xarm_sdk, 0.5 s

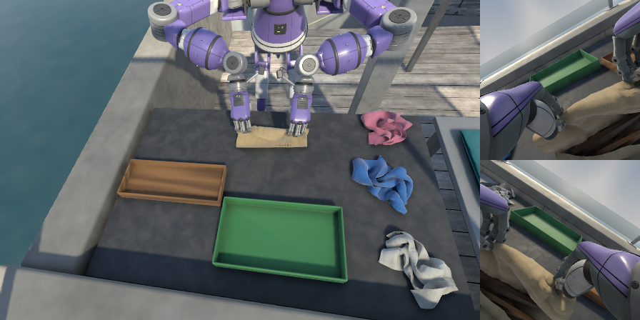R 555 -121 933, 6 9 -99, 100 0 6, 0, tips 16 49 120, 21 55 125, 4 54 124, -12 52 122. L 559 34 917, 6 -12 -99, -100 0 -6, 0, tips 16 -45 121, 22 -58 125, 4 -55 123, -13 -53 122. Base. Camera 1129 -38 1647, -52 -12 -85, -7 99 -11
right.set_servo_cartesian([555.0, -121.2, 933.1, 176.6, -5.1, 90.3])
right.set_gripper_position(0)
right.move_thumb(15.7, 48.6, 120.1)
right.move_index(21.3, 55.2, 124.8)
right.move_middle(4.3, 53.7, 123.9)
right.move_ring(-12.5, 51.5, 121.8)
left.set_servo_cartesian([559.3, 33.7, 917.0, -176.5, -7.0, -90.3])
left.set_gripper_position(0)
left.move_thumb(16.4, -45.2, 121.1)
left.move_index(21.8, -58.3, 125.5)
left.move_middle(3.9, -55.3, 123.2)
left.move_ring(-12.5, -52.7, 121.9)
base.move(0.0, 0.0, 0.0)

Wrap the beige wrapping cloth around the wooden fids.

right.set_servo_cartesian([551.5, -121.6, 935.8, 176.0, -4.8, 90.4])
right.move_thumb(17.5, 58.1, 115.6)
right.move_index(20.2, 44.6, 120.5)
right.move_middle(4.6, 49.6, 121.9)
right.move_ring(-12.5, 52.3, 121.8)
left.set_servo_cartesian([557.2, 34.3, 918.8, -176.0, -6.8, -90.4])
left.move_thumb(17.7, -57.3, 115.9)
left.move_index(20.1, -45.3, 120.2)
left.move_middle(4.1, -53.2, 122.2)
left.move_ring(-12.5, -52.6, 121.9)
base.move(0.3, 0.0, 0.0)
